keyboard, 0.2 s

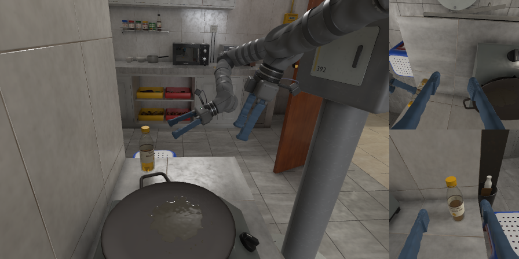R -76 380 854, -88 42 -22, -24 0 97, 110. L 149 266 609, -29 95 11, -4 10 -99, 60. Camera 569, 1 41 91, 100 -3 0

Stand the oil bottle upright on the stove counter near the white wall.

-
